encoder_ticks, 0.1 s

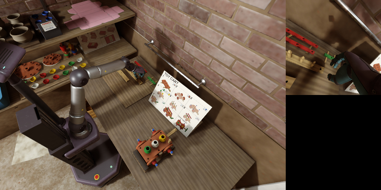R joints -20 27 -7 83 -17 37 33, 648 122 931, 0 0 -100, 99 -15 0, 27, tips 15 26 125, 24 67 125, 6 68 125, -10 40 66, -22 39 60. Torso joints 524. Base. Camera 169 -610 1865, 34 48 -81, 81 -58 -1
1823,2350,1966,2988,1851,2473,2427,27,15,26,125,24,67,125,6,68,125,-10,40,66,-22,39,60,524,0,0,2048

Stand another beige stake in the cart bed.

1751,2418,1946,2915,1823,2504,2513,27,15,26,125,24,67,125,6,68,125,-10,40,66,-21,39,59,524,0,0,2048
